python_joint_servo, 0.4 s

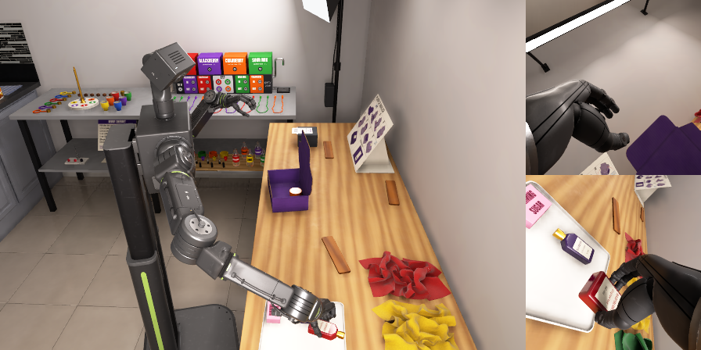R joints 30 83 -57 63 142 -51 -111, 427 -586 111, 23 -16 -96, 55 83 0, 39, tips 13 13 105, 20 64 105, 6 64 106, -8 34 49, -18 33 44. L joints -14 33 53 125 114 -67 -42, 379 352 382, 63 -53 -57, -44 37 -82, 32, tips 12 -18 104, 18 -61 105, 4 -62 105, -11 -62 102, -23 -64 91. Torso joints 858. Base. Camera 162 -1297 1037, 14 85 -51, 98 -18 -3
right.servo_j([0.523, 1.448, -0.993, 1.094, 2.487, -0.890, -1.945])
right.gripper.move(0.039)
right.move_thumb(0.013, 0.013, 0.105)
right.move_index(0.020, 0.064, 0.105)
right.move_middle(0.006, 0.064, 0.106)
right.move_ring(-0.008, 0.034, 0.049)
right.move_little(-0.018, 0.033, 0.044)
left.servo_j([-0.237, 0.572, 0.928, 2.181, 1.987, -1.174, -0.734])
left.gripper.move(0.032)
left.move_thumb(0.012, -0.018, 0.104)
left.move_index(0.018, -0.061, 0.105)
left.move_middle(0.004, -0.062, 0.105)
left.move_ring(-0.011, -0.062, 0.102)
left.move_little(-0.023, -0.064, 0.091)
torso.move(0.858)
base.move(0.000, 0.000, 0.000)

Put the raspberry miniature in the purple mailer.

right.servo_j([0.524, 1.456, -0.990, 1.101, 2.489, -0.894, -1.940])
right.gripper.move(0.024)
right.move_thumb(0.014, 0.028, 0.102)
right.move_index(0.019, 0.057, 0.104)
right.move_middle(0.005, 0.056, 0.104)
right.move_ring(-0.008, 0.035, 0.048)
right.move_little(-0.017, 0.033, 0.044)
left.servo_j([-0.237, 0.572, 0.930, 2.182, 1.988, -1.174, -0.734])
left.move_thumb(0.012, -0.017, 0.104)
left.move_middle(0.004, -0.061, 0.105)
